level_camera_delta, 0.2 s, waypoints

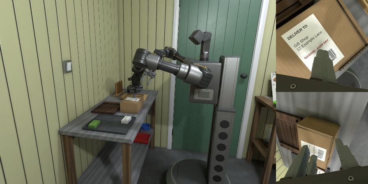R 65 319 1547, -42 89 -16, 89 44 10, 50. L -30 407 1404, -11 90 43, 90 -10 43, 0. Base. Camera 522, 0 25 97, 100 0 0

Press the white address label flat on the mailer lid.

R500500500 L519517495501500500501 B500500500
